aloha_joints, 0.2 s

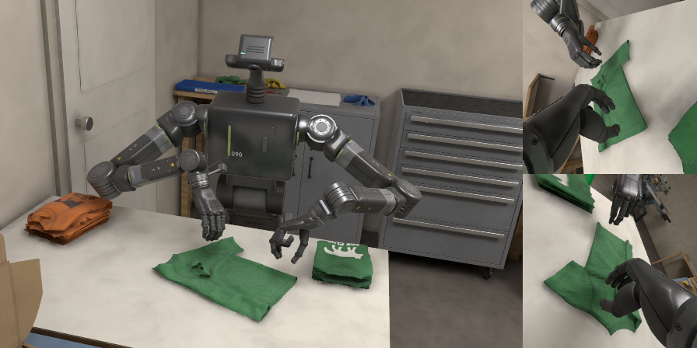R joints 52 42 -62 144 40 -85 34, 327 -69 834, 7 -6 -100, 66 75 0, 30, tips 15 24 124, 21 69 125, 4 69 125, -12 70 122, -28 72 109. L joints 45 56 -40 117 95 -69 -69, 419 167 842, 34 -14 -93, 29 96 -5, 30, tips 15 -24 125, 23 -69 126, 6 -69 125, -10 -40 66, -22 -39 60. Torso joints 220. Base. Camera 1693 217 1590, -92 -10 -37, -13 99 7
[0.791, 0.979, -0.690, 2.035, 1.653, -1.205, -1.210, 0.31, 0.015, -0.024, 0.125, 0.023, -0.069, 0.126, 0.006, -0.069, 0.125, -0.010, -0.040, 0.066, -0.022, -0.039, 0.060, 0.912, 0.731, -1.077, 2.511, 0.700, -1.492, 0.595, 0.31, 0.015, 0.024, 0.124, 0.021, 0.069, 0.125, 0.004, 0.069, 0.125, -0.012, 0.070, 0.122, -0.028, 0.072, 0.109, 0.220, 0.000, 0.000, 0.000]

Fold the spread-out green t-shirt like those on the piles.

[0.812, 0.953, -0.697, 1.995, 1.651, -1.222, -1.224, 0.31, 0.015, -0.024, 0.125, 0.023, -0.069, 0.126, 0.006, -0.069, 0.125, -0.011, -0.040, 0.066, -0.021, -0.039, 0.060, 0.911, 0.731, -1.078, 2.512, 0.699, -1.492, 0.596, 0.31, 0.015, 0.025, 0.124, 0.021, 0.069, 0.125, 0.004, 0.070, 0.125, -0.012, 0.069, 0.122, -0.028, 0.072, 0.109, 0.220, -0.009, 0.000, 0.000]
